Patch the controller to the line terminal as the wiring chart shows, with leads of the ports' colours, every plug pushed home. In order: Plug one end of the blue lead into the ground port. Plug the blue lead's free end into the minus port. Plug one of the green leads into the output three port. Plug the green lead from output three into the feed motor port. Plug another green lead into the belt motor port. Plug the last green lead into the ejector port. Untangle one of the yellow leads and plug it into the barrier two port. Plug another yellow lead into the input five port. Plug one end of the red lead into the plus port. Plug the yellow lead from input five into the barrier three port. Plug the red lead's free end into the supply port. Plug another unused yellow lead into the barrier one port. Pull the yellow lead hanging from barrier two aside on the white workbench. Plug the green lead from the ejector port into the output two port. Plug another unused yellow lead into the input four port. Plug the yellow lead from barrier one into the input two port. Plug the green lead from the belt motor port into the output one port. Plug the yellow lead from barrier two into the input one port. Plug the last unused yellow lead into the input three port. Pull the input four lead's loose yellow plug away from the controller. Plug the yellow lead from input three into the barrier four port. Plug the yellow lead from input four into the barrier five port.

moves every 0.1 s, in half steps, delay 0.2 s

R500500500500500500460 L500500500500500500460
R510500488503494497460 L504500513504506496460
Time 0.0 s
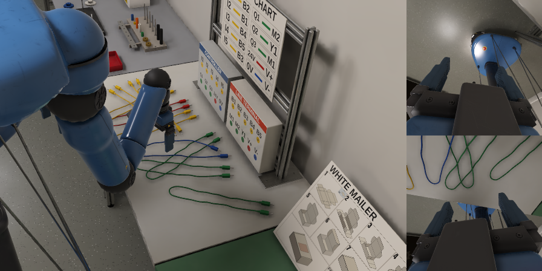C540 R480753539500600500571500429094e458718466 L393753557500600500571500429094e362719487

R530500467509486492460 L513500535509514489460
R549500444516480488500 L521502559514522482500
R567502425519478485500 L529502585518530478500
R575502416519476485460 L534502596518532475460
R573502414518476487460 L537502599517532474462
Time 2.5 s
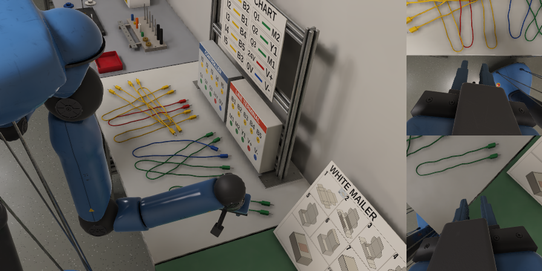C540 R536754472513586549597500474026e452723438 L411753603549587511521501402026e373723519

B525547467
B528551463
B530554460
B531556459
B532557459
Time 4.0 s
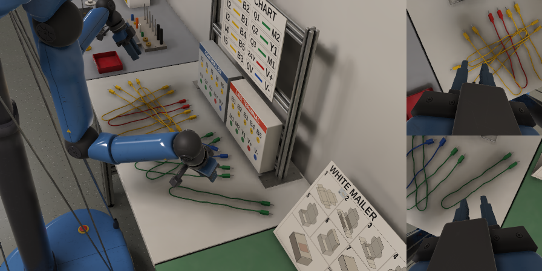C540 R520754504529587540581500442026e429723502 L449754672549587492485500401026e385723606

hold
hold
hold
hold
R500504513500514500500
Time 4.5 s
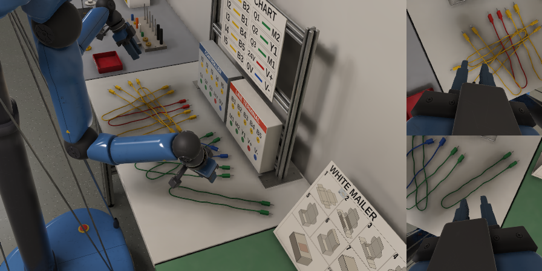C540 R520754504529587541581500442026e429723503 L449754671549587493485500401026e385723607

R501510525497530501500
R500520542496546503500
R500526560499558502500
R499532572499562502500
R498534579498562504500
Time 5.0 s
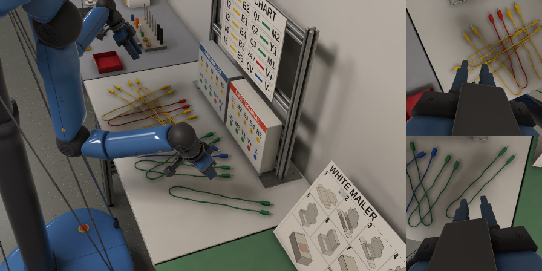C540 R521758511537588530562500422026e423723504 L449754671549587493485500401026e385723607

R499538581498562504500
R497540581499562502500
R495540580501562503500
R495540575503562504500
R495542571503564504500
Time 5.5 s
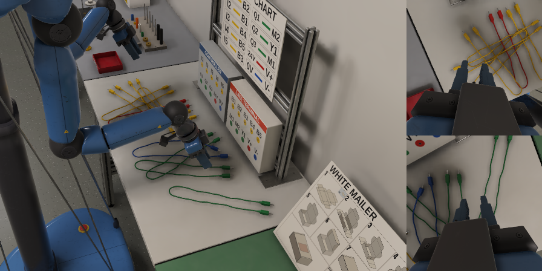C540 R520768533545589503507499400026e419723502 L449754672549587493485500401026e385723607

R494542564503562504500
R495534544501548503500
R495526524501534503500
R497514510502520501500
R499504502502506501500
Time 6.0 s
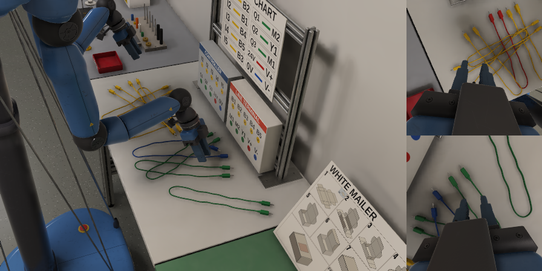C540 R519779550538590480456499410026e433723510 L449754672549587493485500401026e385723607

hold
hold
hold
B505506500
B513516499
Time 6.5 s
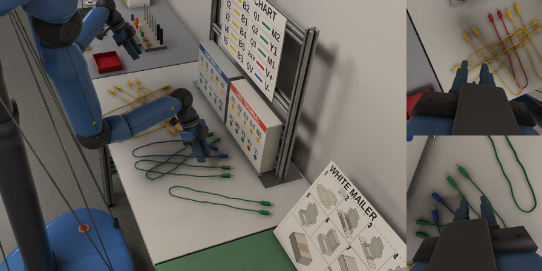C540 R519780550537591479451500413026e435722512 L449754671549587493485500401026e385723607

B521526498
R502500510 B527533499
B530536499
B530536499
B526532499
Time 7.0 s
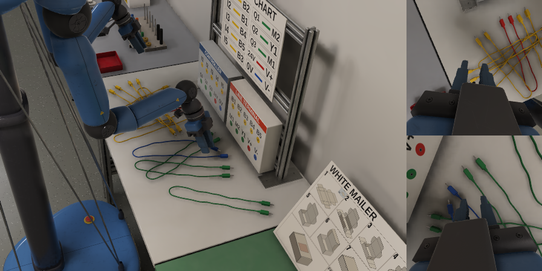C540 R523780565537591479451500413026e439723525 L454754686549587493485500401026e389723619

B520524499
B511513499
hold
hold
hold
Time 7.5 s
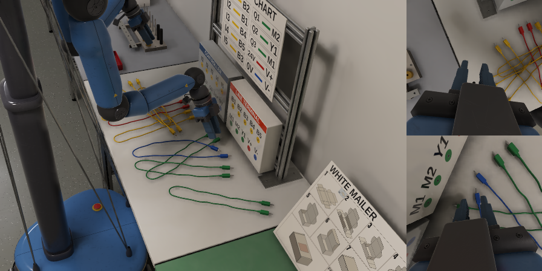C540 R528780582536591478450499413026e444722543 L460755704549587492485499401026e395723639

hold
hold
hold
hold
hold
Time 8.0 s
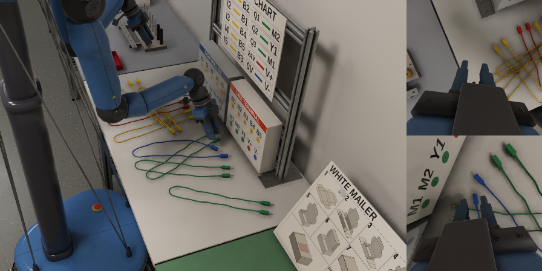C540 R528780581537591479450500413026e444723543 L459754702549587492485500401026e395723638

hold
R498532495500500500494
R501564494500498500500
R502560496
R500540500
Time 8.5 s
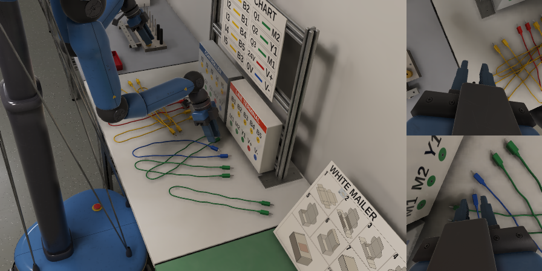C540 R528785580537591479451499413026e444722543 L459754702549587492485500401026e395723638

R499524502
R498512499
R498504499
hold
R500500500
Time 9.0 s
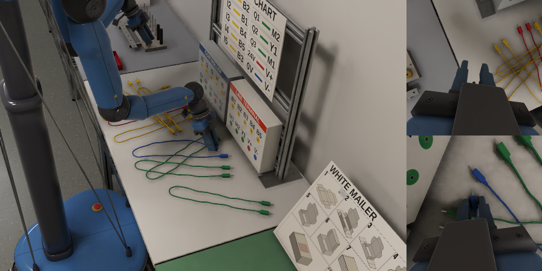C540 R528793580537591479451500413020e445722544 L459754703549587492485500401026e395723638

R500500500500500500480
hold
hold
hold
hold
hold
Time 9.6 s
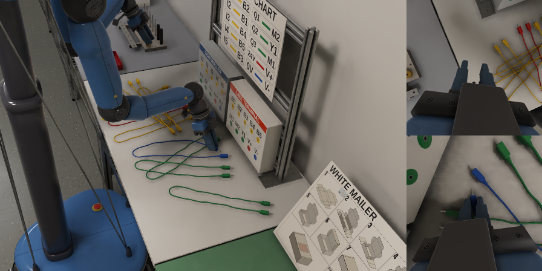C540 R528794580537591479451500413011e445722544 L459754703549587492485500401026e395723638

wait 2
R497472505500492500500
R493446519501482498500
R482434547501464498500
R471436572499448497500
R468452591499440497500
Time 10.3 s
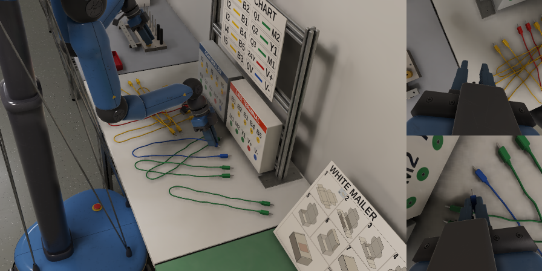C540 R527788582539590482457500410011e443723542 L460754703549587492485500401026e395723638

R470474601499436497500
R482490604499436497500
R494502599501440498500
R510510578503452499500
R523514550503466499500
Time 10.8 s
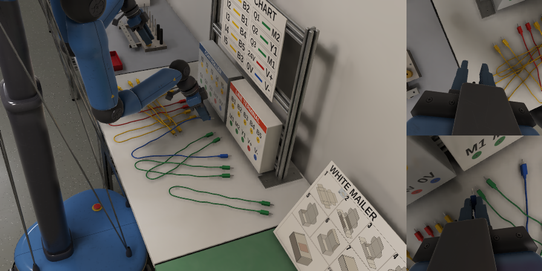C540 R520777606545589505512499401011e441723543 L459754703549587492485500401026e395723638

R519508525
R506502505501496498500
R500500500
hold
hold
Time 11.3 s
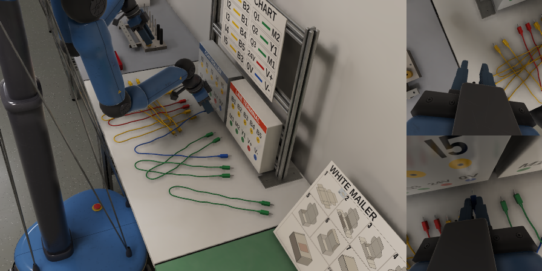C540 R523779619543589517538500407011e446722548 L460754703549587492485500401026e395723638

hold
R505498503501500503500
R509498504500500504500
R509498504
R509498504
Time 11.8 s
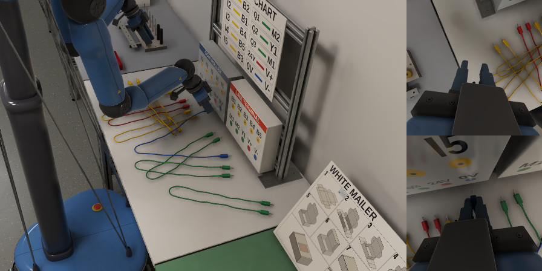C540 R523779619543589518538500408011e446722548 L459754703549587492485500401026e395723638

R511498505
R512500503
R510500502
R509500504
R511498505
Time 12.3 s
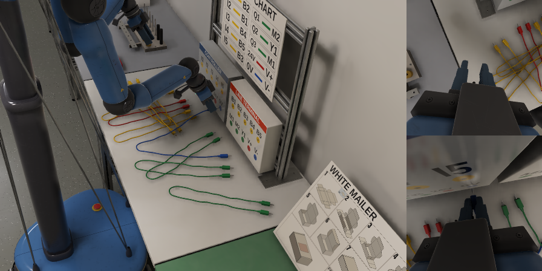C540 R526779620541589518538501408011e448721551 L459754703549587492485500401026e395723638

R509498504
R511498505
R513500506
R514500507
R514498507
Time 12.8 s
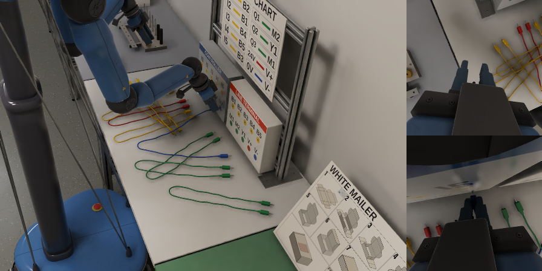C540 R528779621541590517538500407011e450720553 L459754702549587492485500401026e395723638

R518500508
R522500510
hold
hold
R505500504
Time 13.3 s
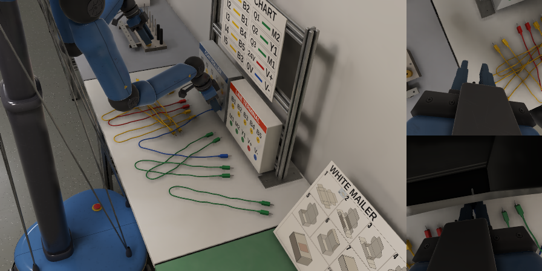C540 R530779622540590517538500408011e452719554 L459754702550587492485500401026e395723638

R497498501
R496498500
hold
hold
R497498501500500500515
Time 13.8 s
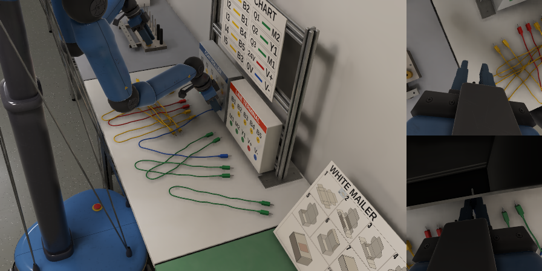C540 R530779622541589517538500407011e451720553 L460754703549587492485500401026e395723638

hold
hold
hold
R497498496
R492482485
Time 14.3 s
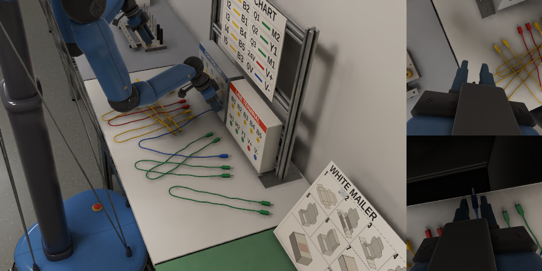C540 R530779622541589517538500407026e451720553 L459754703549587492485500401026e395723638

R486466469500504500500
R490466440499510502500
R501472414499516502500
R508484402499518502500
R514498399499518502500
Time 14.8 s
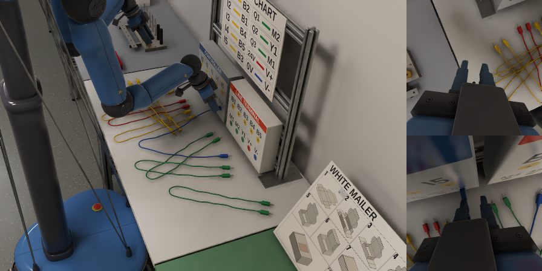C540 R528772612542590515533500406026e447722548 L459754703549587492485500401026e395723638

R521508399499518502500
R523516400499518502500
R523524403497518501500
R525528410497518501500
R520530430499514502500
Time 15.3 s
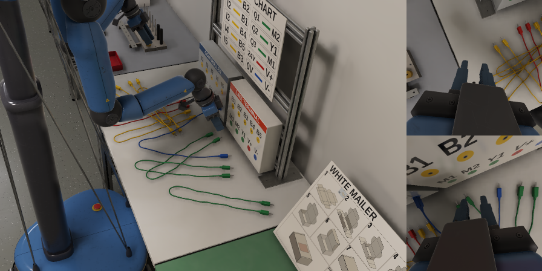C540 R533773584542591508516501401026e440723539 L459754702549587492485500401026e395723638

R512528455500510500500
R506518478
hold
hold
R500498500
